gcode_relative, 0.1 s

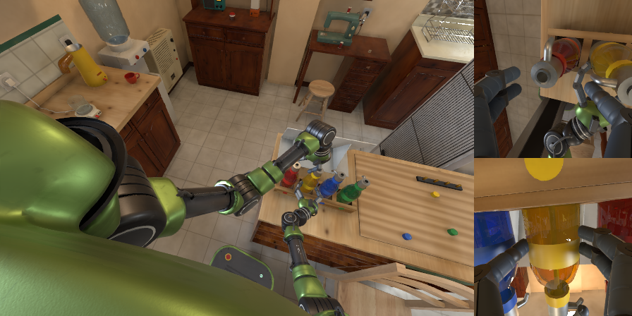R 584 -129 105, 97 15 -20, -16 99 0, 56, tips 0 -36 145, 12 37 146, -12 37 147. L 584 -45 246, -4 29 -96, 14 -95 -29, 79, tips 0 49 146, 12 -48 147, -12 -47 147. Base. Camera 95 30 965, 47 24 -85, 45 -89 0

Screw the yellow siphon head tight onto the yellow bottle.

T1 G91 G1 X0.0 Y0.0 Z0.0 A0.0 B0.0 C0.0 S41.4
T2 G91 G1 X5.8 Y-2.8 Z0.2 A0.0 B0.0 C0.0 S79.1
